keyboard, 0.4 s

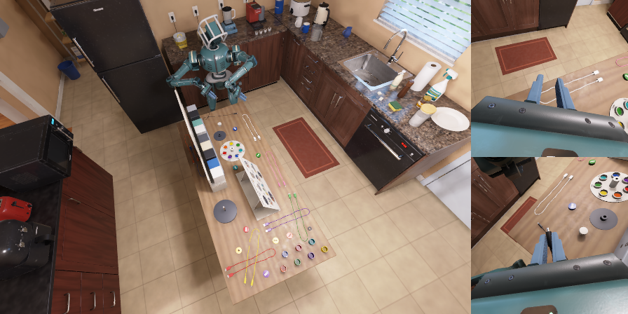R -294 1278 1475, 69 66 -29, -38 0 -92, 11. L -14 1291 1444, 71 70 -14, -19 0 -98, 25. Base. Camera 1508, -7 84 53, 100 8 0

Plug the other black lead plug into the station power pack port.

R> a77 r70 w20 k2 e12 l3 x11 L> a41 f45 s5 q7 j2
